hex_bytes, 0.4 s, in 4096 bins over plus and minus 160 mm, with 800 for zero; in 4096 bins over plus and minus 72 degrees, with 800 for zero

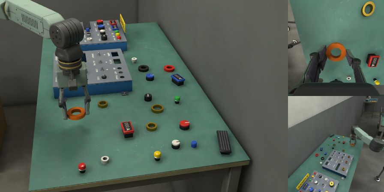R -201 595 886, 1 100 -1, 98 -1 21, 53. Base. Camera 664, 0 52 85, 100 -1 0

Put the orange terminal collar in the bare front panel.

C107CD6A78008008009C1800800800
